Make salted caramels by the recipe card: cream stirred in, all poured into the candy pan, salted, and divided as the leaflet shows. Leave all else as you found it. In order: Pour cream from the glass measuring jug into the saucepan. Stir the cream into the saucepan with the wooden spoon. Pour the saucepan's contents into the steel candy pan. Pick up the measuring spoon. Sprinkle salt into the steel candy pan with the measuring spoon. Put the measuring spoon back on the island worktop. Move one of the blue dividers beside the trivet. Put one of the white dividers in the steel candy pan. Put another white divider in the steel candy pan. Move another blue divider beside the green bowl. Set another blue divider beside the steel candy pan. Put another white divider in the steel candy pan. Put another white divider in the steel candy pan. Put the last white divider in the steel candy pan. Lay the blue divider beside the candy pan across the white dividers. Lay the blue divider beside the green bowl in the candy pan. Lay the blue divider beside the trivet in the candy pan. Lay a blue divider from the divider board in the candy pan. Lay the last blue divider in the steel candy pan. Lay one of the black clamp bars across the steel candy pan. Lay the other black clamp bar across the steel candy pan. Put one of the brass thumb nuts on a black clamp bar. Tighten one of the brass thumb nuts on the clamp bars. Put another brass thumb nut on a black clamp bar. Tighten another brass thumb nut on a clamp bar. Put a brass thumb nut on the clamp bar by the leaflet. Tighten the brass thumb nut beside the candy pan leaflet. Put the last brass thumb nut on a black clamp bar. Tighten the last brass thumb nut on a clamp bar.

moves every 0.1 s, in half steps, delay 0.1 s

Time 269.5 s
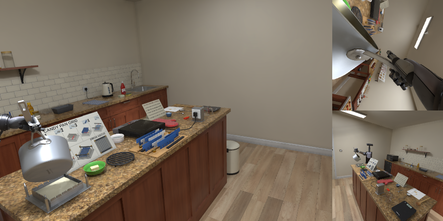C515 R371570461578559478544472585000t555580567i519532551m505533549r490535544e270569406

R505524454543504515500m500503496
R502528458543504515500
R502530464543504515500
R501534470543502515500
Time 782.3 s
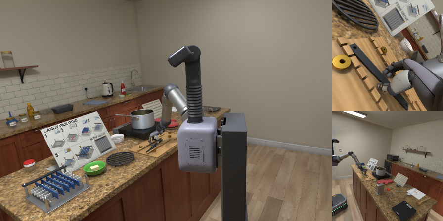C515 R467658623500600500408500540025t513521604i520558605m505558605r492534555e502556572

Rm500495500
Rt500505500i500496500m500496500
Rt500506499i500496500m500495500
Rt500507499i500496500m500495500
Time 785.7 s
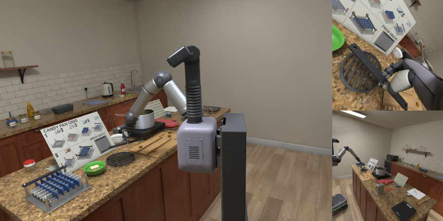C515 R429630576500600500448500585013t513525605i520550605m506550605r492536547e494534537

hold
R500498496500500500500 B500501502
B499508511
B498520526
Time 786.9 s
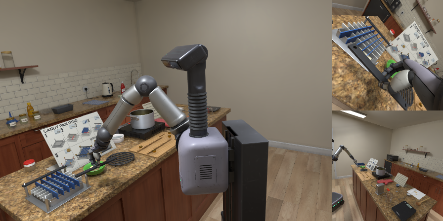C515 R402630501500600500423500564013t513525605i520550605m506550605r492536547e476534488

hold
hold
Rt503518494i499493497
hold
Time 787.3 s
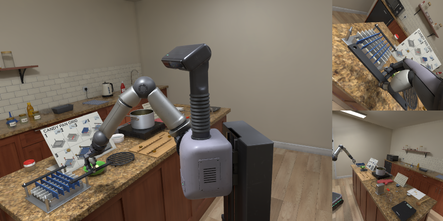C515 R401630495500600500421500561013t513525605i520550605m506550605r492536547e475534480

hold
hold
R494498497
R458498496502498500500
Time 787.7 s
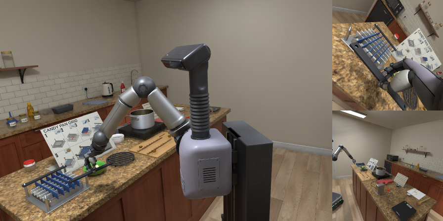C515 R401630494500600500421500561013t514525605i521551605m506550605r492536547e475534480

R416498491502496498500
R387498488504494498500
R381502487504494498500
R395516489
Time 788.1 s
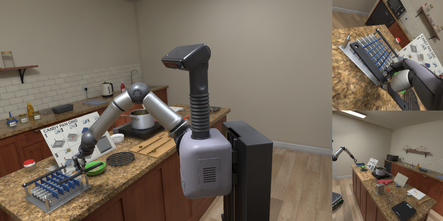C515 R386630493501600502420500560013t514525605i521551605m506550605r492536547e468540484

R417530489502496500500e441574506
R447528492e460556502
R472518495502498502500e478534500
hold
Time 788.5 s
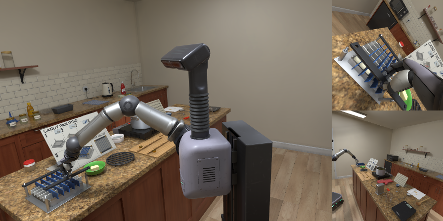C515 R372635492502600503419500558013t514525605i521551605m506550605r492536547e457553485

R498498496
hold
Rt501518495i498493498
hold
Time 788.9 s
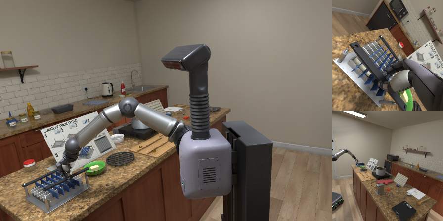C515 R371635492501600503418499558013t514525605i521551605m506550605r492536547e456555485

hold
hold
hold
hold
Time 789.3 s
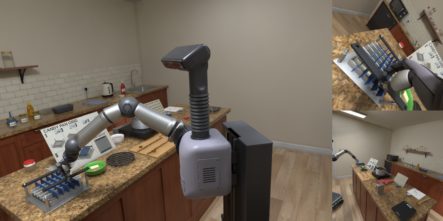C515 R371635492501600503418499558013t514525605i520551605m506550605r492536547e456555485

Rt500517494
hold
hold
hold
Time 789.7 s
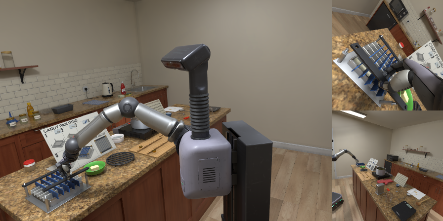C515 R371635492501600503418499558013t513525605i520551605m506550605r492536547e456555485

hold
hold
hold
hold
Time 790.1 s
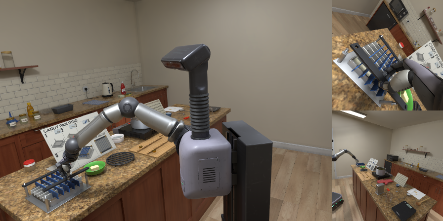C515 R371635492501600503418499558013t513525605i520551605m506550605r492536547e456555485

hold
hold
hold
hold
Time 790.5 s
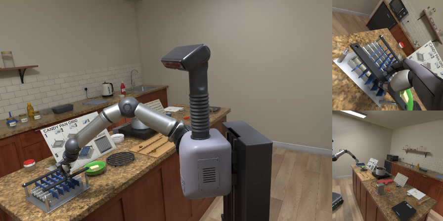C515 R371635492501600503418499558013t513525605i520551605m506550605r492536547e456555485

hold
hold
R499502490502494496500
R498504484507490495500
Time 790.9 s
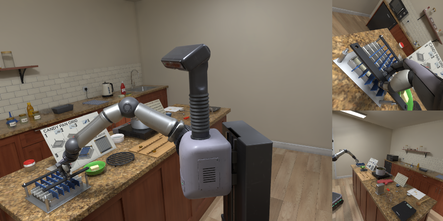C515 R371635492501600503418499558013t513525605i520551605m506550605r492536547e456555485

R496506481507490493500
R498502486507492495500
R499500490
hold
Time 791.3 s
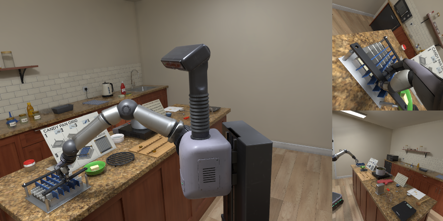C515 R370637489505600507415501553013t513525605i520551605m506550605r492536547e455557484

hold
hold
hold
hold
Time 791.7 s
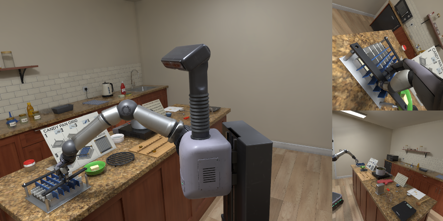C515 R370637489505600507415500552013t513525605i520551605m506550605r492536547e454557484

hold
R504496498
hold
Rt499517494m499490495
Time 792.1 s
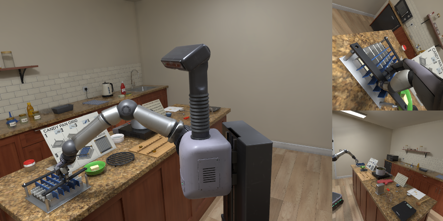C515 R370637489505600507415500552013t513525605i520551605m506550605r492536547e454557484

hold
hold
hold
hold
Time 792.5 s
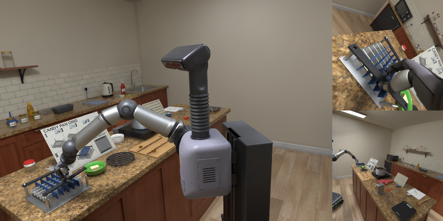C515 R370636489505600507415500552013t512525605i520551605m506550605r492536547e455557484

hold
hold
hold
hold
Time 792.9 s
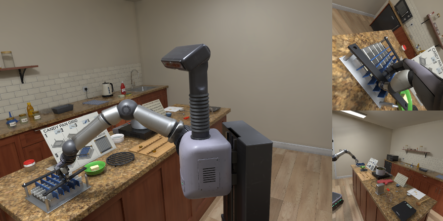C515 R370636489505600507415500552013t512525605i520551605m506550605r492536547e455557484

hold
Rt502518494i500494498
hold
hold
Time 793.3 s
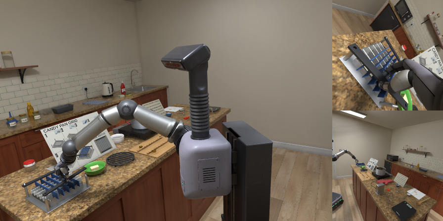C515 R370637489505600507415500552013t512525605i520551605m506550605r492536547e455557484

hold
R502498498500506502500
R502498498498510502500
R500498498498510502500
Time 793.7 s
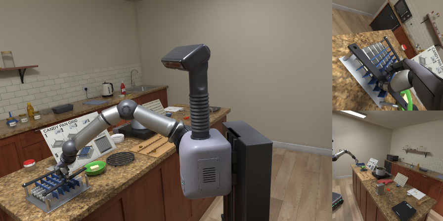C515 R370637489505600507416500554013t512525605i521551605m506550605r492536547e455557484

R500498498500508500500
hold
hold
hold
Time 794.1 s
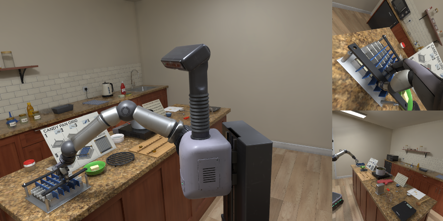C515 R370637489505600506418500558013t512525605i521551605m506550605r492536547e454558483

hold
hold
hold
hold
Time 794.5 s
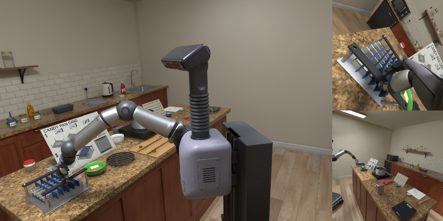C515 R370637489505600507418500558013t512525605i521551605m506550605r492536547e454558482

hold
hold
hold
hold
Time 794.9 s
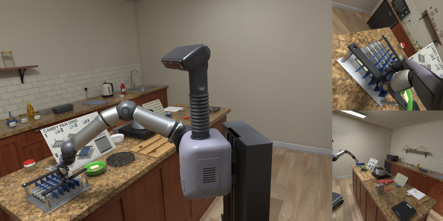C515 R370637489505600507418500558013t512525605i521551605m506550605r492536547e454558482

hold
hold
hold
Rt503518494
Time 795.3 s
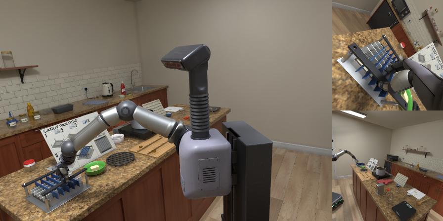C515 R370637489505600507418500558013t512525605i521551605m506550605r492536547e454558482

hold
hold
hold
hold
